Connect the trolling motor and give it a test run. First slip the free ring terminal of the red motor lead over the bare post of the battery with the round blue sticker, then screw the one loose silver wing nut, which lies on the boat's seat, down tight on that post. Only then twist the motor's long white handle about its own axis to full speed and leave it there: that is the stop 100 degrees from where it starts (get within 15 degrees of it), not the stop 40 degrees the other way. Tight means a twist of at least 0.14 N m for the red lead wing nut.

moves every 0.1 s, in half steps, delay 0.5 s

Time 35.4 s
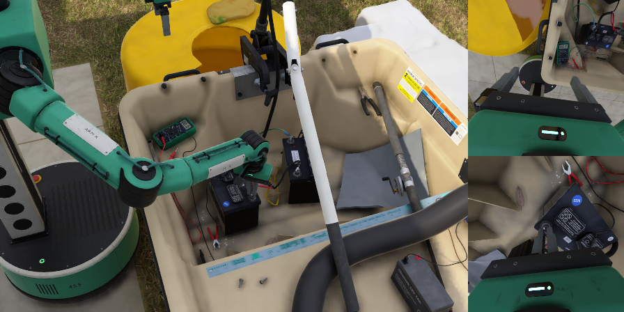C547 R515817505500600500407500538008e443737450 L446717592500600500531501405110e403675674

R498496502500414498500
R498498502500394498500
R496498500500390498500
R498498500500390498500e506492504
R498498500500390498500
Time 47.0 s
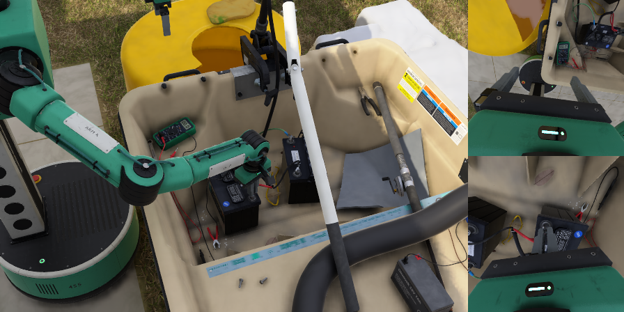C547 R515817505500600500420500440007e444735451 L446717592500600500531501405110e403675674

hold
R498498500498502500520
hold
R498498502500502500500
hold
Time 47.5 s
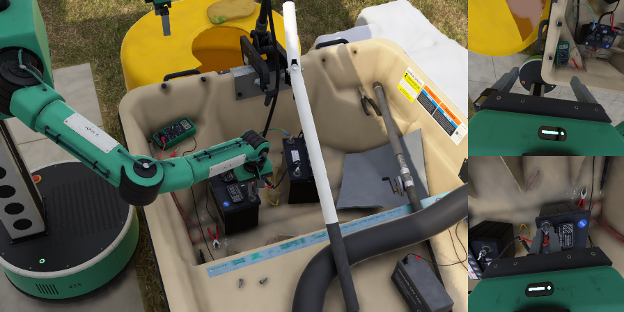C547 R516817505500600500407500463013e444735451 L446717592500600500531501405110e403675674

R498490502
R498476500
R498460500
R496446500
R496438502500496498500
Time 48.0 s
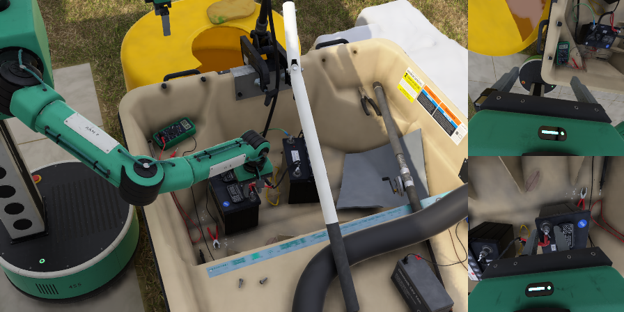C547 R516817505500600500407500464033e444735451 L446717592500600500531501405110e403675674

R496440502498488496500
R496442504496480494504
R494442502496472492500e502472490
R492440504496466492500
R492438504494466492500
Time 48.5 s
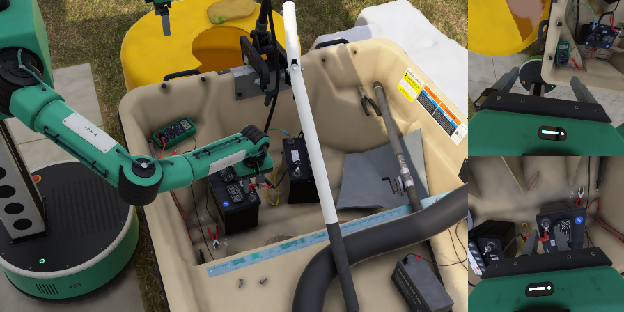C547 R515810505500600500407500465033e444733449 L446717592500600500531501405110e403675674

R492440504494466490504
R492440506496466490500
R492440504496466490503
R492440504494466490500
R492440506494466492500
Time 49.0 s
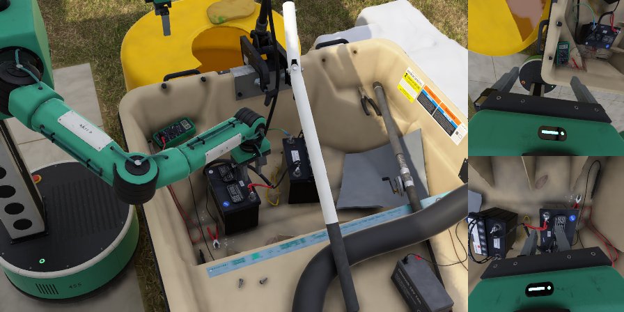C547 R514795506506600498416504446037e443726445 L446717592500600500531501405110e403675674

R492440506494466492500
R492440506496466490505e498474492
R492440506496466490500
R492438506496466490500
R492440506494464490500
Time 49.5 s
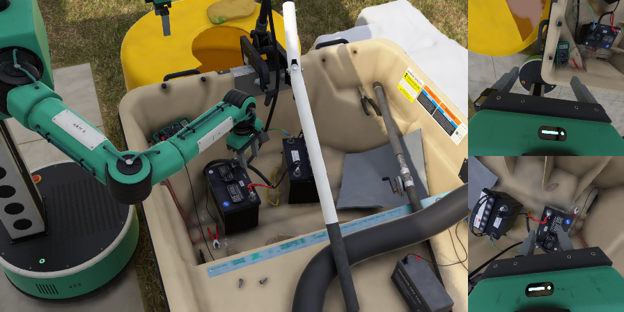C547 R513779507516599496437507422044e441720440 L446717592500600500531501405110e403675674

R490440506494464490505
R490440506494466492500
R492440506496468492500
R492438508496466490500
R490440508496466490504
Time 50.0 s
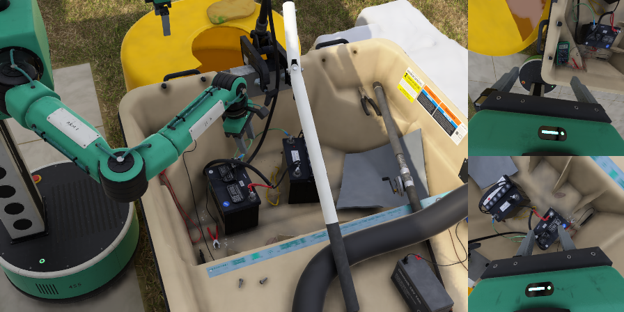C547 R511764508525597498466507406049e439714437 L446717592500600500531501405110e403675674

R490440508494466490500
R490438506494466490503e498478496
R490440506494466490500
R490440508496466492500
R490440508496466492500
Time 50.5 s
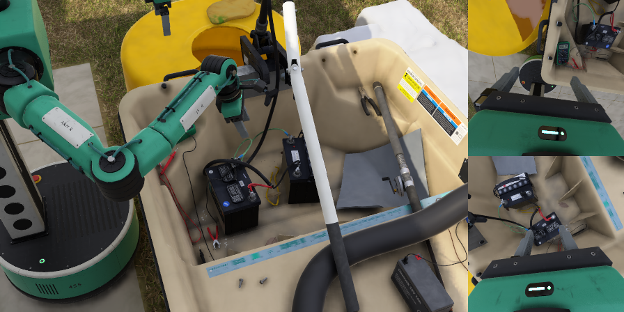C547 R510748510533594503498503400054e437710434 L446717592500600500531501405110e403675674

R490440508496466490505
R490438508496466490500
R492440508494466490500
R496440510494466490500
R503444516496466490504
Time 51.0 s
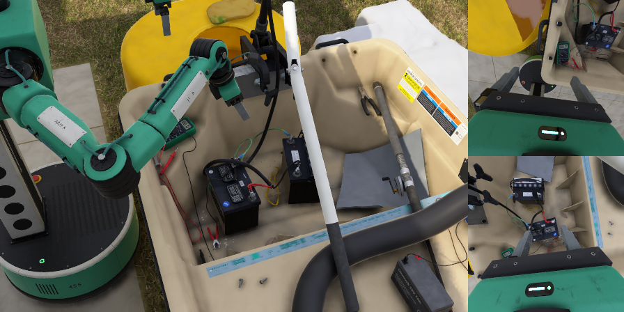C547 R508733512539592509529497404061e435705432 L446717592500600500531501405110e403675674

R509446520496466490500e510482512
R517450523496466490500
R527452527496466490500
R535454531494466490500
R543456536494466490500
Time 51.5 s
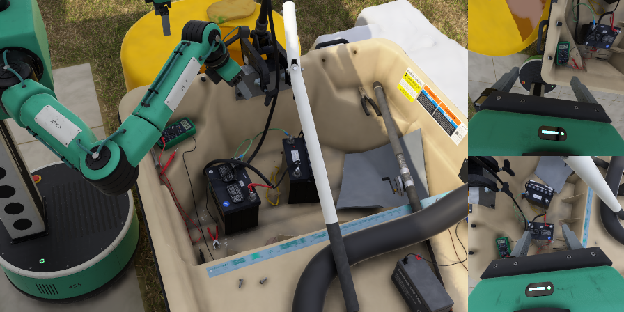C547 R507717514542589518558489419066e435702432 L446717592500600500531501405110e403675674

R548458538496466490500
R550458538496466490500
R550460538496466490500
R550462538496466490500
R545464534496470490500
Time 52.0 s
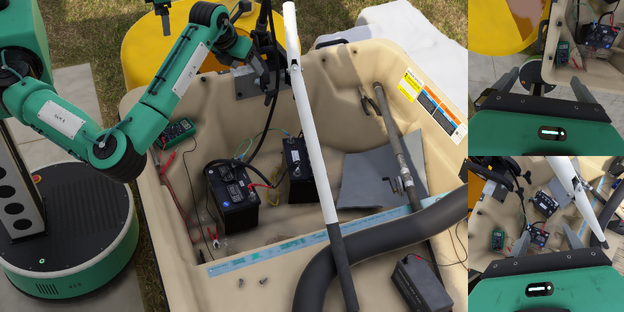C547 R513704520542587527579480442070e440697438 L446717592500600501531501405110e403675674

R537468529496476490500e520478545
R527474523498482492500
R517480515498486494500
R508488510
R502494504500498498500
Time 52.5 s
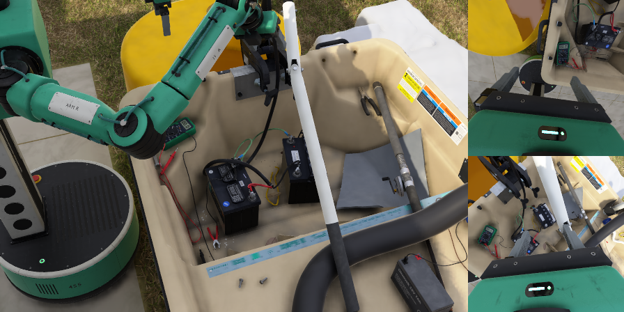C547 R527694530538585537591472471070e449693452 L446717592500600501531501405110e403675674

hold
hold
R496498502500500500500
hold
hold
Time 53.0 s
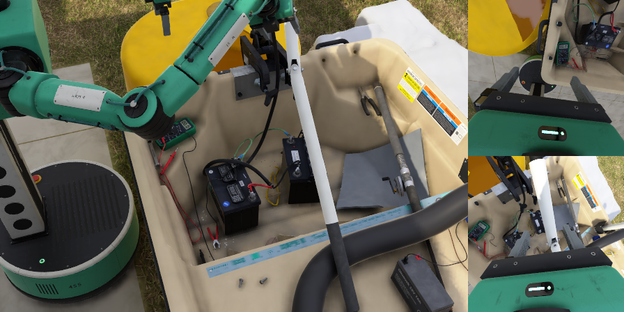C547 R534689535536584540593467486070e453689460 L446717592500600500531501405110e403675674

R496498502
hold
R496498502
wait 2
R504508508500500500497
R511522514498498500491
R521538521
R527546525498498500493
R527548527
R521546525498500498496
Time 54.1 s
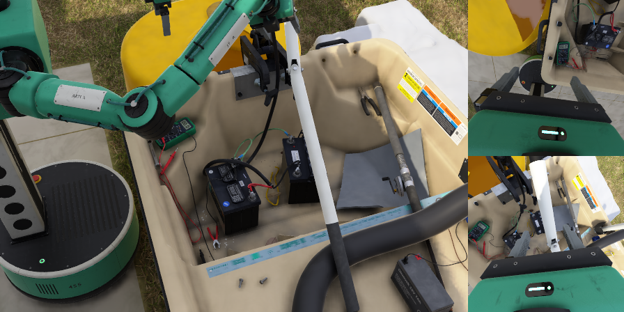C547 R534689535536584541593466487070e453689460 L446717592500600500531501405110e403675674

R515536519
R509526514
R502510508
R498502504
hold
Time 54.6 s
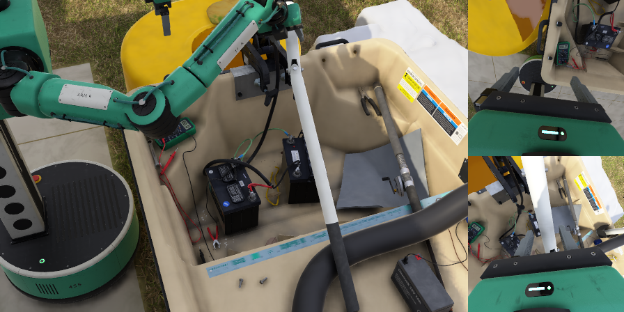C547 R541699540535585540594467489054e456693465 L446717592500600500531501405110e403675674

R498498500500500500460
R498496500500500500460
R496496502500500500460
R496496502
hold
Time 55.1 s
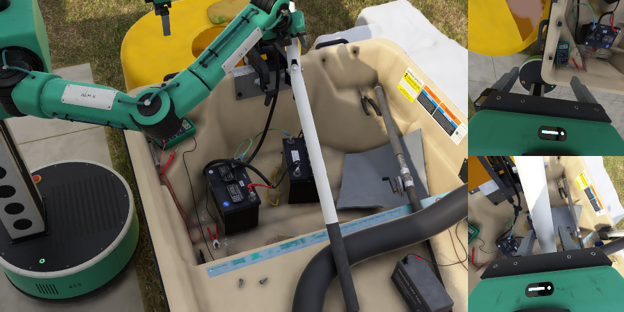C547 R543705543536585540593466489050e457696467 L446717592500600500531501405110e403675674

hold
hold
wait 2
R496494500
hold
hold
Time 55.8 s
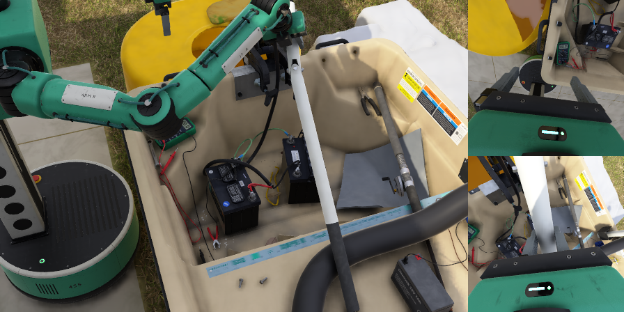C547 R543705543536585540593466489033e457696468 L446717592500600500531501405110e403675674

R496494500500504494500
R498494500501508484500
R500492500501512476500e491506474
R502492500501514470500e485506465
R502492500503516466500
R502490498503516466500
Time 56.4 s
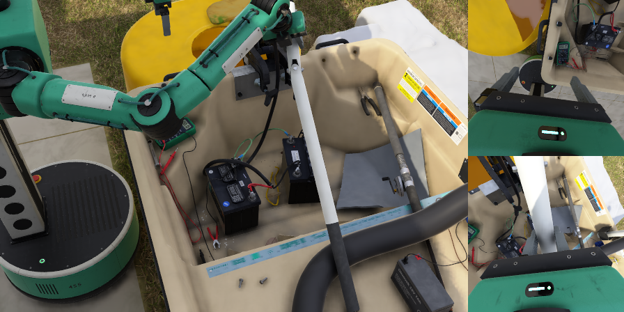C547 R543705543536585540593466489033e457696467 L446717592500600500531501405110e403675674

R500490498503516466500
R500490498501516466500
R500490498501516466500
R500490498501514466500
R500490496501514466500
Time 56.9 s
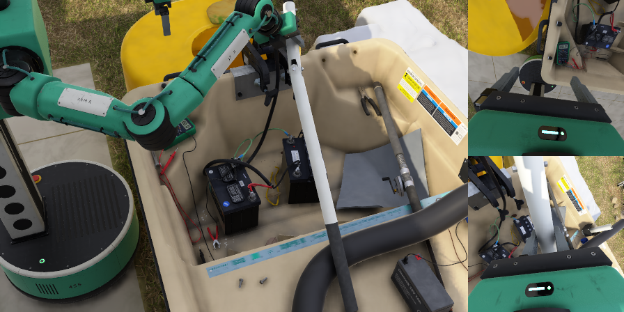C547 R545705543558574535582446479033e454698459 L446717592500600500531501405110e403674674

R500490496501514466500
R500490496501514466500
R500490496501514466500
R500488496501514466500
R500488494501516466500
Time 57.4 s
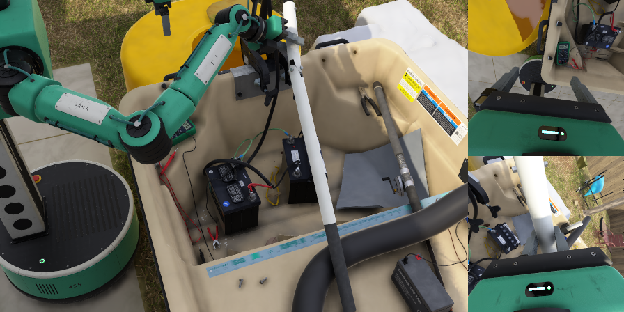C547 R546704543582551526557425468033e451702454 L446717592500600500531501405110e403675674

R500488494499516464500e507522514
R500488494499516464500
R500488494499516466500
R500488492499516466500
R498488492499516466500
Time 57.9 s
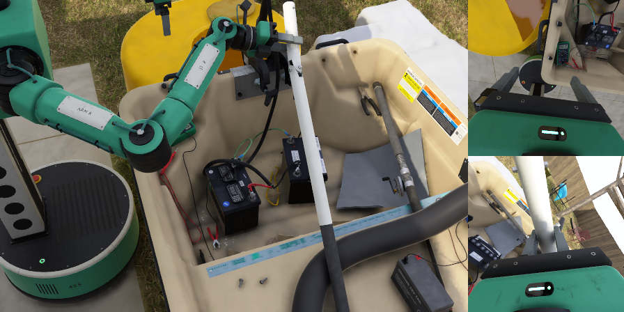C547 R546702543596523514527412461033e451709453 L446717592500600500531501405110e403674674

R498488492499518466500
R498488492499518466500
R498488490499518466500
R498488490499518466500e511516534
R498488490499518468500
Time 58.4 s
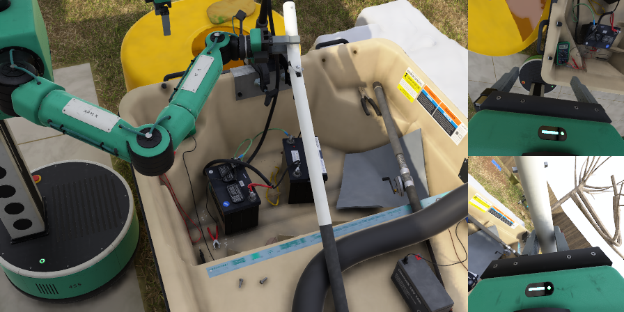C547 R546701542600491501493410458033e452716457 L446717592500600500531500405110e403675674

R498490492499514474500
R498492492499510482500
R498492492
hold
hold
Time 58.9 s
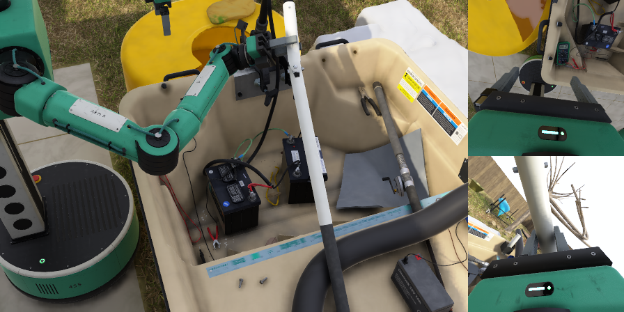C547 R546699542591461487460418460033e455722464 L446717592500600500531500405110e403675674

hold
hold
hold
hold
hold
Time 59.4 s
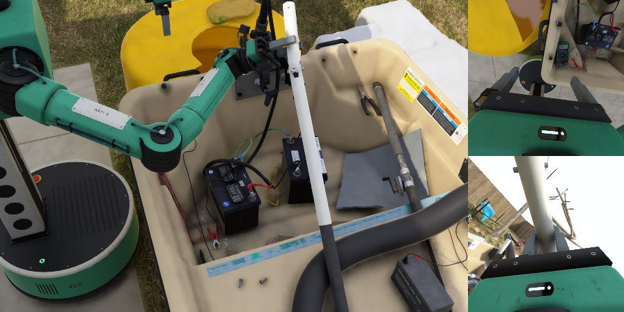C547 R545699541585451483448424462033e456724468 L446717592500600500531500405110e403675674

hold
hold
hold
hold
hold
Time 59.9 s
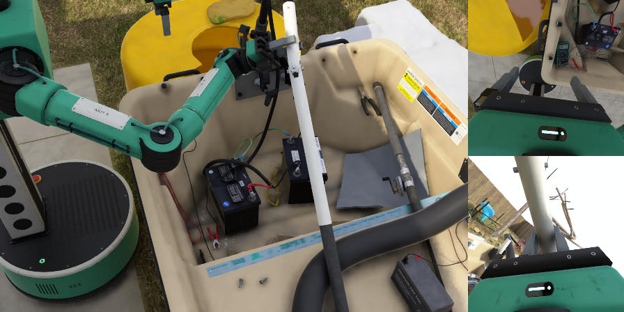C547 R545699541585451483448424462033e456724468 L446717592500600500531500405110e403675674

hold
hold
hold
R500494492500506496532
hold
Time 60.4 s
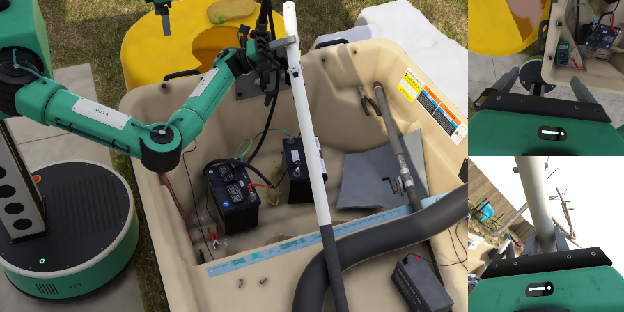C547 R545699541585451483448424462033e456724468 L446717592500600500531500405110e403675674

hold
R498500502
R496500504 L498498502
R486504505
R476510505
